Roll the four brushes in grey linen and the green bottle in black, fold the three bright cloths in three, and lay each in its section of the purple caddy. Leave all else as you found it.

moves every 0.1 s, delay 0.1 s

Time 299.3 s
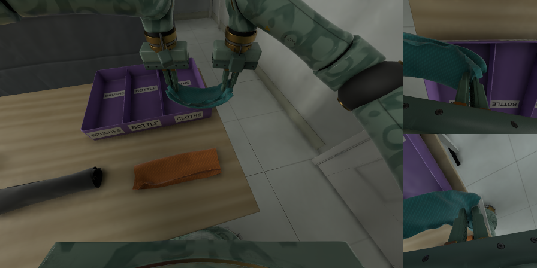C557 R521571337497600500600503500011e579540300 L478571337503600500400503500004e416507296 E500557

B502493499
B501493499
B501494499
B501496500
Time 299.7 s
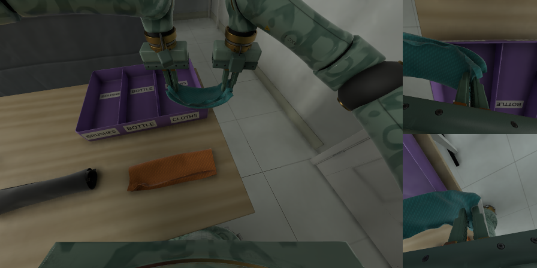C557 R521571337497600500600503500011e579540300 L478571337503600500400503500004e416507296 E500557

B501497500
B501497500
hold
hold
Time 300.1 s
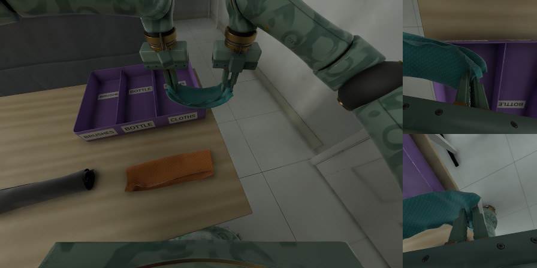C557 R521571337497600500600503500011e579540300 L478571337503600500400503500004e417507297 E500557

hold
hold
hold
hold
hold
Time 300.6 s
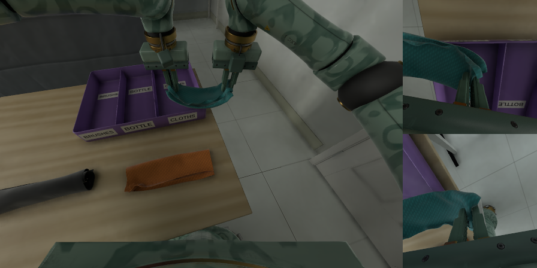C557 R521571337497600500600503500011e580540300 L478571337503600500400503500004e417507297 E500557

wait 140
R497499499500504500500 L497499504501504501500
R493499498500507501500 L493499509502507501500
R491499498500509501500 L491499513502509501500
R490498498500511501500 L490499515502511501500
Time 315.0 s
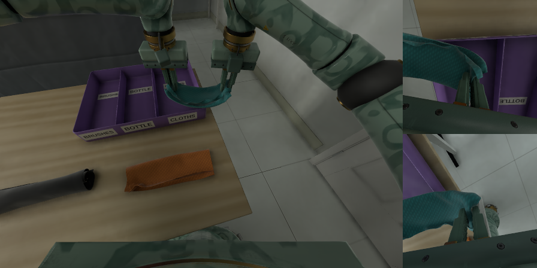C557 R519571337496600501600504493011e578539301 L476571340502600501400502507004e416508297 E500557

R489498498500512502500 L490499515502512502500
R488499497500512502500 L490499516503513502500
R486499497500513502500 L491499518504513502500
R484499497500514502500 L490499519503514502500
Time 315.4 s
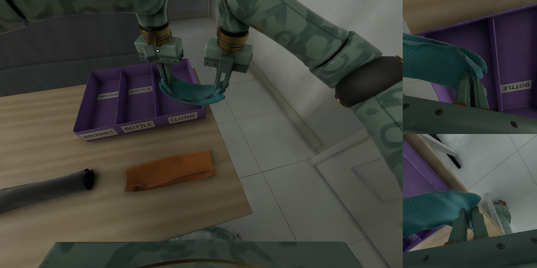C557 R514571336494600502597506475011e576538301 L472571347500600505403499526004e416511298 E500557

R483499498500515502500 L490499519503515502500
R483499498500515502500 L490499519504515502500
R481499497500515502500 L490499520504515502500
R480500498500516502500 L491500520504516502500
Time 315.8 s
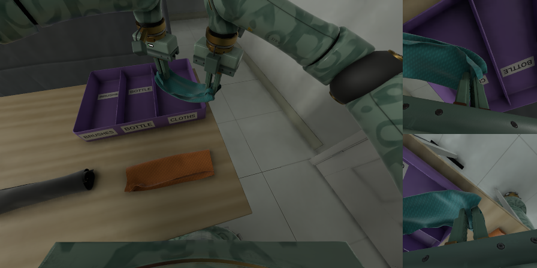C557 R506571335492600504588509453010e571536302 L467571356499600509412495546004e417515299 E500557

R479500498500516502500 L492501520504516502500
R479500499500516502500 L492501520504516502500
R478500499500516502500 L493500519504516502500
R477501499500516502500e482500501 L494501518504516503500
